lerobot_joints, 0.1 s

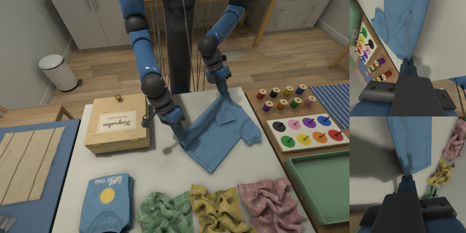R joints -8 3 85 19 -61 -127, 544 -83 62, 42 35 -84, 64 54 55, 4. L joints -40 -19 107 -33 -83 -7, 355 142 62, 42 35 -84, -64 -54 -55, 4. Torso joints 769. Base. Camera 840 -125 609, -58 4 -81, 12 99 -4
{"right_j1.pos": -8.4, "right_j2.pos": 3.4, "right_j3.pos": 85.4, "right_j4.pos": 19.1, "right_j5.pos": -61.0, "right_j6.pos": -126.9, "right_grip.pos": 4, "left_j1.pos": -40.0, "left_j2.pos": -18.5, "left_j3.pos": 106.5, "left_j4.pos": -33.0, "left_j5.pos": -82.8, "left_j6.pos": -7.3, "left_grip.pos": 4, "t1.pos": 768.8, "forward.pos": 0.0, "left.pos": 0.0, "turn_left.pos": 0.0}

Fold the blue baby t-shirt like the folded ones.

{"right_j1.pos": -7.2, "right_j2.pos": 1.9, "right_j3.pos": 84.8, "right_j4.pos": 19.6, "right_j5.pos": -60.4, "right_j6.pos": -129.1, "right_grip.pos": 2, "left_j1.pos": -43.1, "left_j2.pos": -18.6, "left_j3.pos": 104.3, "left_j4.pos": -32.3, "left_j5.pos": -82.6, "left_j6.pos": -3.4, "left_grip.pos": 2, "t1.pos": 768.8, "forward.pos": 0.0, "left.pos": 0.1, "turn_left.pos": 0.0}
